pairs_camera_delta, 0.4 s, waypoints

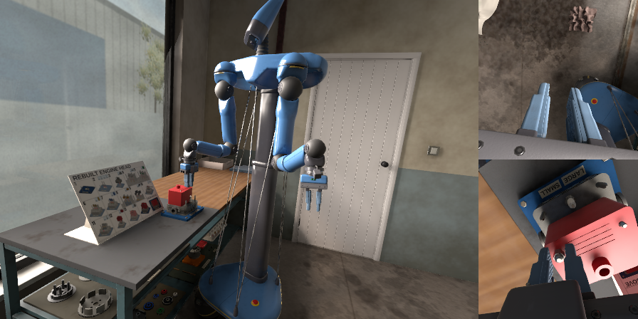R -285 141 1274, -7 98 17, -57 10 -82, 19. L 282 182 855, -3 100 0, -92 -3 39, 24. Base. Camera 527, 8 -98 -17

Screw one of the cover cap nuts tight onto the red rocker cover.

R: position x=+0 y=-1 z=+0 rotation rx=+2.0 ry=-30.8 rz=-5.4 grip=-1 | L: position x=+0 y=+0 z=+0 | base forward=+0 left=+0 turn_left=+0.0
